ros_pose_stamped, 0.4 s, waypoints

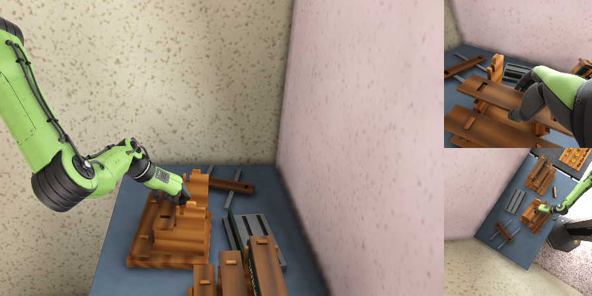R 356 -414 152, 31 15 -94, 38 -92 -2, 48, tips 15 14 124, 24 77 125, 6 77 125, -10 43 56. Base. Camera -492 -919 800, 83 34 -44, 40 -92 4
pose: {position: {x: 0.3558, y: -0.4138, z: 0.1517}, orientation: {x: -0.966, y: -0.191, z: -0.171, w: 0.042}}
gripper: {position: 0.0481}
thumb: {thumb_x: 0.0152, thumb_y: 0.0140, thumb_z: 0.1244}
index: {index_x: 0.0238, index_y: 0.0769, index_z: 0.1253}
middle: {middle_x: 0.0065, middle_y: 0.0771, middle_z: 0.1250}
ring: {ring_x: -0.0100, ring_y: 0.0429, ring_z: 0.0559}
base: {forward: 0.0000, left: 0.0000, turn_left: 0.000}

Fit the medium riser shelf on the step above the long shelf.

pose: {position: {x: 0.3569, y: -0.4141, z: 0.1495}, orientation: {x: -0.966, y: -0.191, z: -0.171, w: 0.040}}
gripper: {position: 0.0343}
thumb: {thumb_x: 0.0180, thumb_y: 0.0431, thumb_z: 0.1183}
index: {index_x: 0.0224, index_y: 0.0629, index_z: 0.1233}
middle: {middle_x: 0.0054, middle_y: 0.0630, middle_z: 0.1215}
ring: {ring_x: -0.0099, ring_y: 0.0429, ring_z: 0.0558}
base: {forward: -0.0002, left: 0.0000, turn_left: 0.000}
